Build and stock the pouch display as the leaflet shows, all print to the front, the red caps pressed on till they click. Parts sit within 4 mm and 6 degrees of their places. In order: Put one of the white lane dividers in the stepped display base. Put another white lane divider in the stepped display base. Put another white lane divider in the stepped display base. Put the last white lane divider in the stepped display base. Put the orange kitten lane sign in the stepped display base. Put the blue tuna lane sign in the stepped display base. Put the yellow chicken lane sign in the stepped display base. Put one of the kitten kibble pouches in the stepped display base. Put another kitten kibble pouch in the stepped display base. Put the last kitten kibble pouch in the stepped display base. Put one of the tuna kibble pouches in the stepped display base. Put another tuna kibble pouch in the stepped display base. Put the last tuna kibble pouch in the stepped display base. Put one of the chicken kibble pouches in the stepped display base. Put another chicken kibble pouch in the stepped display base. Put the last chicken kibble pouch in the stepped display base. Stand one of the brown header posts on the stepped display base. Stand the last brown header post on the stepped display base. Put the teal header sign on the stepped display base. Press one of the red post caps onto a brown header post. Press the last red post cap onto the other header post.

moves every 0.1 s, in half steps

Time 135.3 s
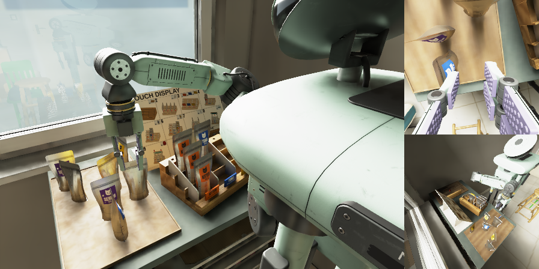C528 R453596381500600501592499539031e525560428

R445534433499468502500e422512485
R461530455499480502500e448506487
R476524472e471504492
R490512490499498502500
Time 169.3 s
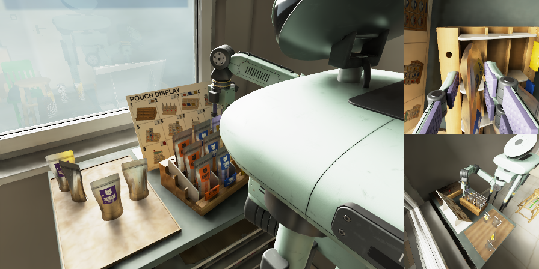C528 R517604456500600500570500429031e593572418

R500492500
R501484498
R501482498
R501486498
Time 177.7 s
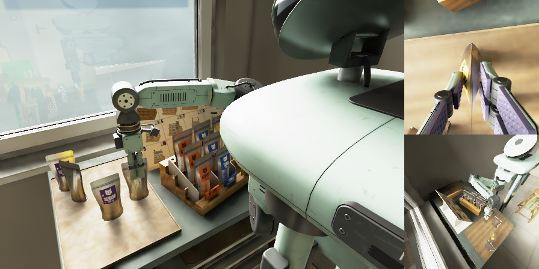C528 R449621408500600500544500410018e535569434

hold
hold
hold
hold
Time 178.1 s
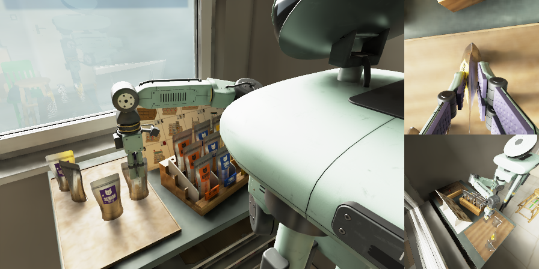C528 R449621408500600500544500410014e535569434

Re501490496
Re505474489
Re507460483
R500498500e509458481
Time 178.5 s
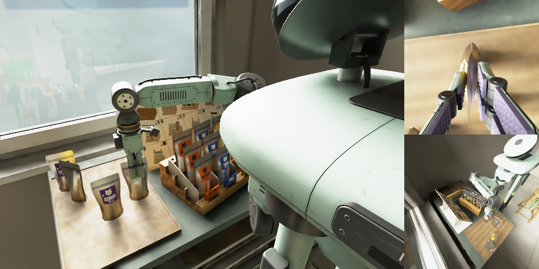C528 R449621408500600500544500410014e536565432

R500492500e507460480
R500482500e506466482
R502454501499502502500e507468483
R504426501499506502500e511466481
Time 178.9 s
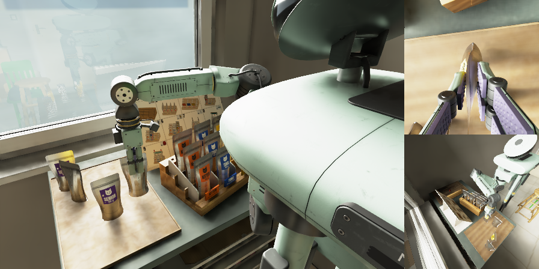C528 R449615408499600500543500410014e537557428

R512402501499516504500e519460477
R519392501501524506500
R528388506499536509500e540468479
R536392509497544510500e544484487
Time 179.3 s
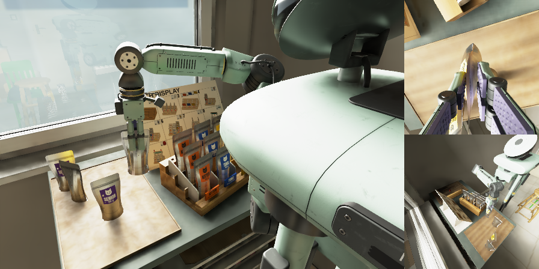C528 R453593408494600500524501403014e543550423

R546396511497548515500e557492490
R554400514495548516500e567494487
R564408517493548520500
R574416521492548521500
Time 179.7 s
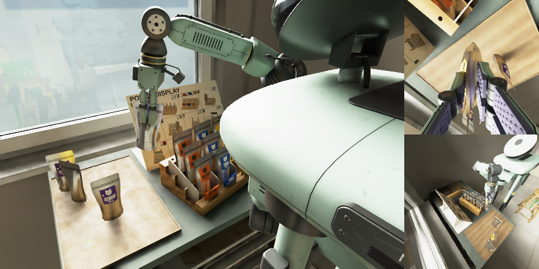C528 R465573412481598501490499400014e557548421

R583426526490546525500
R589434530488546526500e607516469
R596446535487544525500e611526467
R599456537485544524500e606532463
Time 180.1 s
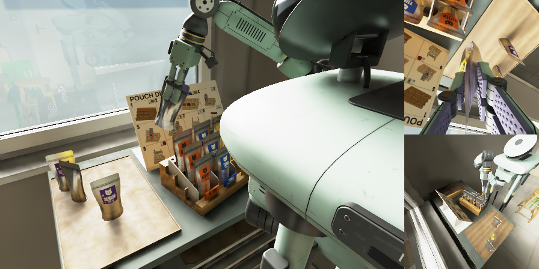C528 R483560418464593502461486409014e579551415

R602468540482544524500e600544464
R601478541479546522500e594548462
R600488543477546521500e585548458
R597496541474544518500e576544457
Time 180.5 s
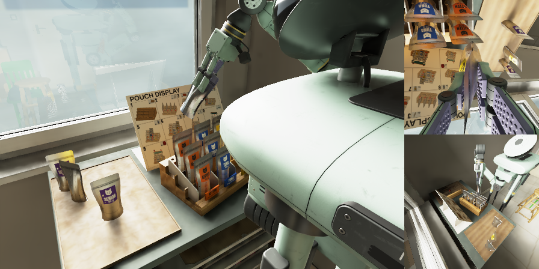C528 R504556426450586502438466429014e598561407

R589504540472544514500e563540457
R583508538472544512500e553530457
R575514537472546507500e543524457
R570518536469546505500e536514457
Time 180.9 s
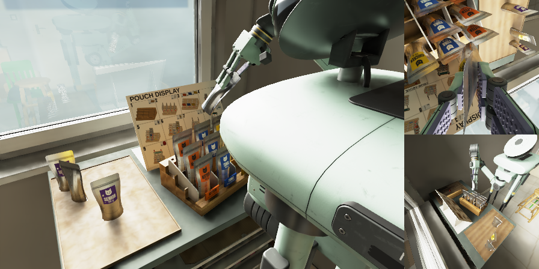C528 R520558434444583503424449460014e610568398

R562522533469546502500
R559524531470546500500
R556528531470546498500
R557534534470544493500e515492466
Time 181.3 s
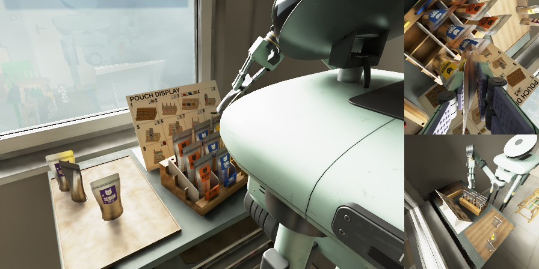C528 R532563441444583502417444498014e616569391

R561548539473544486500e510486470
R559562541476542478500e502480477
R542568538478540472500e493478492
R520566530480538466500e484484515
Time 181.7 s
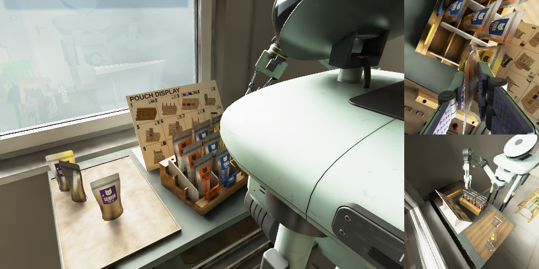C528 R542575449459591502414461532014e616566387

R495560516484538464500e477492538
R477554508487538463500e472498549
R457552498490540463500e463494555
R441550492492540464500e452492562
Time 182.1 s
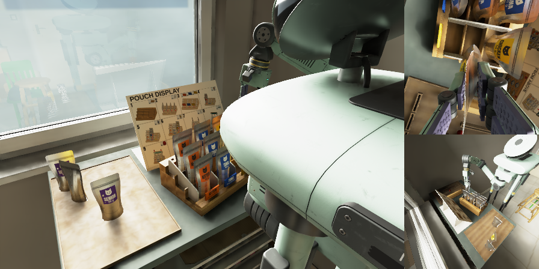C528 R537587450484599501419487558014e610565396

R433550486495534469500e451498563
R436552483496528475500e453500557
R458548487498518486500e472506534
R480538493
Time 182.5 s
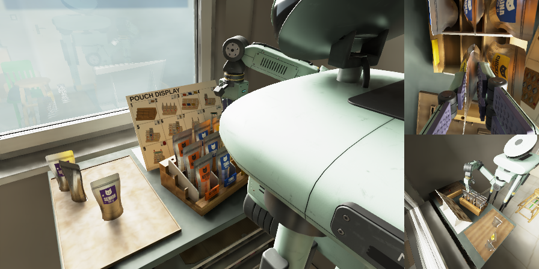C528 R526597447500600500430500571014e601565407

R496520499
R500508500
R500500500500500500500
hold
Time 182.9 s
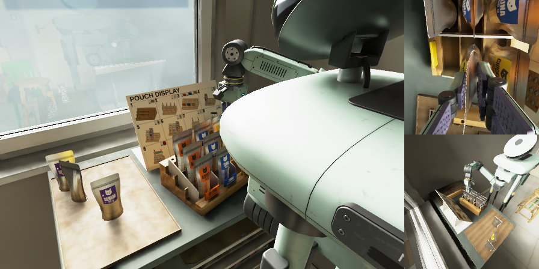C528 R526599447500600500430500571014e602566407

R500500500
R502508501500496500500
R502518501498494499500
R502530501497492500500
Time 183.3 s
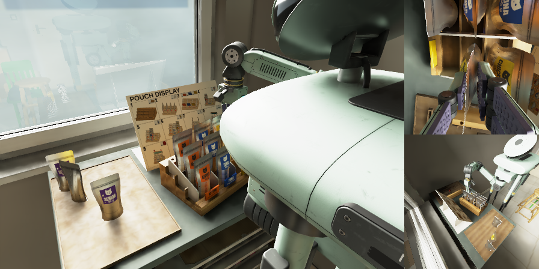C528 R526601447500600499428501569014e602567408

R500538500497492500500
R500540500
R500532500
R500524500
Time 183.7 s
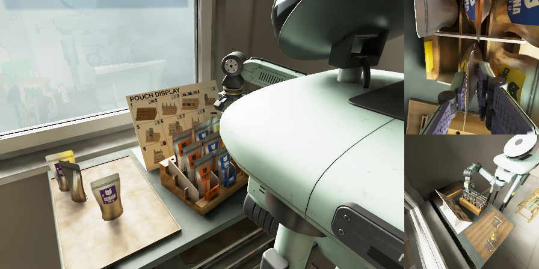C528 R526608447500600498426501567014e603571409

R500518500500500500517
hold
hold
R500500500
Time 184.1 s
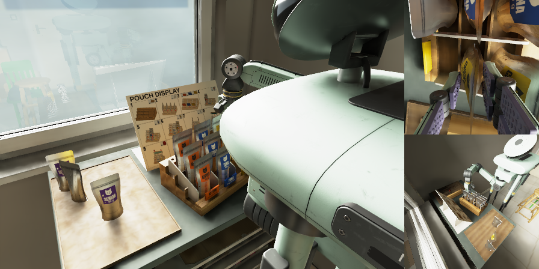C528 R526610447500600498426501567031e604573409

hold
hold
hold
R500492500503504500500
